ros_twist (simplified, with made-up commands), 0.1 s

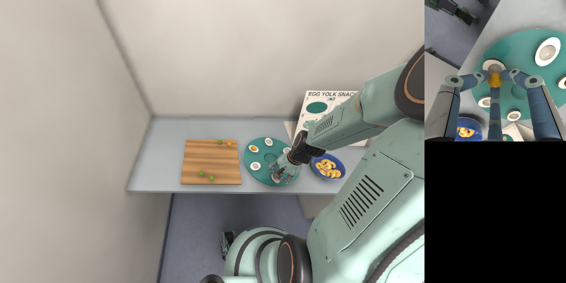R 303 -102 19, 1 0 -100, 99 10 1, 22, tips 0 -19 146, 17 9 146, -16 9 146. Base. Head 0 54. Camera 42 210 642, 58 0 -81, 0 -100 0

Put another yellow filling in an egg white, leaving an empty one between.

twist: {linear: {x: -0.001, y: -0.003, z: -0.078}, angular: {x: 0.00, y: 0.00, z: 0.00}}
gripper: {position: 0.007}
thumb: {thumb_x: 0.000, thumb_y: 0.000, thumb_z: 0.000}
index: {index_x: 0.000, index_y: 0.000, index_z: 0.000}
middle: {middle_x: 0.000, middle_y: 0.000, middle_z: 0.000}
cmd_vel: {linear: {x: 0.000, y: 0.000}, angular: {z: 0.00}}
head: {pan: 0.00, tilt: 0.00}
